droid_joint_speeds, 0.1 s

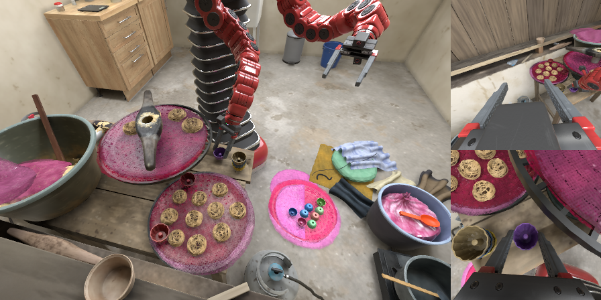R joints 35 -1 -26 22 107 22 50, 466 -340 720, 10 -48 -87, -98 -20 0, 52. L joints 2 12 7 23 74 -29 -51, 665 -31 1045, 35 -85 -40, -93 -37 -4, 80. Torso joints 737. Camera 965 -598 1353, -58 33 -74, 52 85 -3

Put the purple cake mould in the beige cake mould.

[-0.69, -0.08, -0.33, 0.29, -0.12, -0.02, -1.13, 0.38, 0.00, 0.00, 0.00, 0.00, 0.00, 0.00, 0.00, 0.00, 0.000]
